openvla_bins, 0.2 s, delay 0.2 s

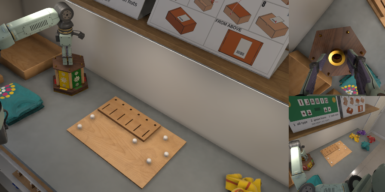R -378 -190 1471, -9 75 66, 13 66 -74, 58. Base. Camera 1025, 9 -75 -66

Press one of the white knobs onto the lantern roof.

138 130 110 128 127 127 77 128 128 128
